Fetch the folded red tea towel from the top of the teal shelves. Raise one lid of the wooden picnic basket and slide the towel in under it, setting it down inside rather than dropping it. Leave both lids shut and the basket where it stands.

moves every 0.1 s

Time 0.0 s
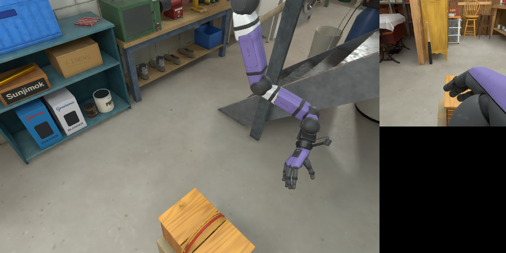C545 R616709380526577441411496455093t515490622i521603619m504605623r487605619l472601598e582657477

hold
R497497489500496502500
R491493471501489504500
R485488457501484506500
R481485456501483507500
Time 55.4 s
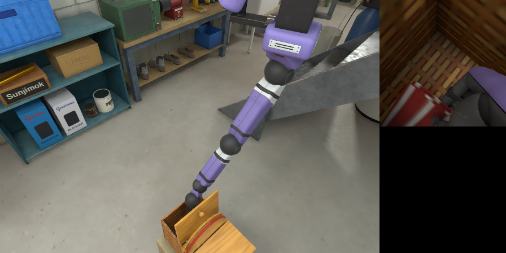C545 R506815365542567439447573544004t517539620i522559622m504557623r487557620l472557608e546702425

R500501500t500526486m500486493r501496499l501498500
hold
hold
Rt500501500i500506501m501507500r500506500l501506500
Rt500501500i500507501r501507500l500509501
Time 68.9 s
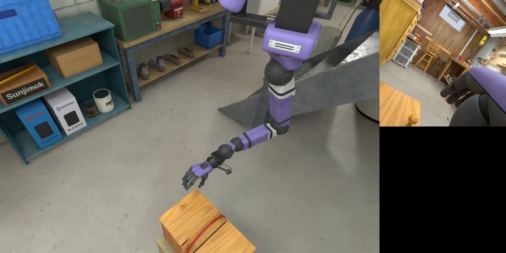C545 R505750401458582462428444459082t515498622i521595622m504594623r487594621l472593603e619715468

R517463515501497502500l500508496
R509482508501498501500r500503499
R501496502
Rm500501500
hold
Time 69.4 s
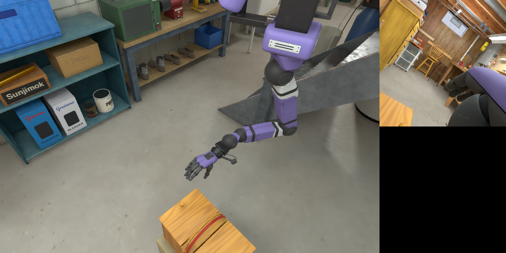C545 R509741405457582462431443456093t515489622i521604619m504605623r487605620l472601599e626713464

hold
hold
hold
hold
hold
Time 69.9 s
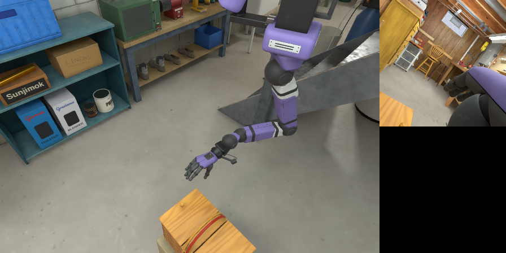C545 R509741405457582462431443456093t515489622i521604619m504605623r487605620l472601599e625713464

hold
hold
hold
hold
hold
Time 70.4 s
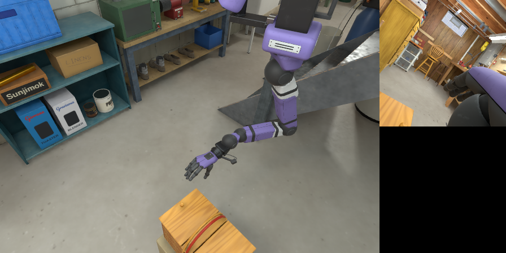C545 R509741405457582462431443456093t515489622i521604619m504605623r487605620l472601599e625713464

done
